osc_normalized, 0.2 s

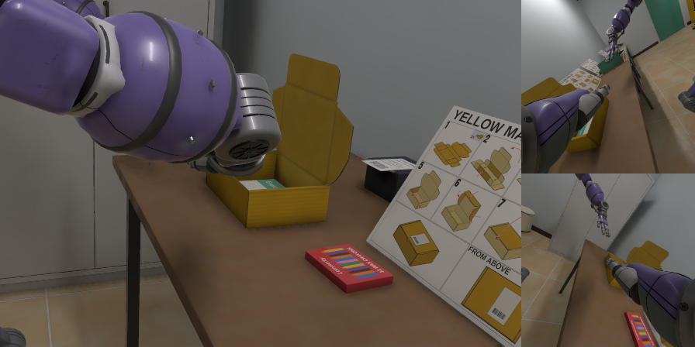R 377 -264 893, 8 23 -97, 34 91 24, 29, tips 55 104 74, 26 142 99, 4 153 101, -18 145 98. L 376 257 892, 8 -23 -97, -33 91 -24, 28, tips 55 -104 75, 26 -141 101, 4 -153 102, -18 -145 97. Base. Camera 141 -905 1172, 39 87 -31, 92 -39 8

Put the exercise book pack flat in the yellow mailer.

[0.000, 0.000, 0.000, 0.000, 0.000, 0.000, 0.40, 0.000, 0.000, 0.000, 0.000, 0.000, 0.000, 0.000, 0.000, 0.000, 0.000, 0.000, 0.000, 0.000, 0.000, 0.000, 0.000, 0.000, 0.000, 0.41, 0.000, 0.000, 0.000, 0.000, 0.000, 0.000, 0.000, 0.000, 0.000, 0.000, 0.000, 0.000, 0.084, 0.192, -0.005]
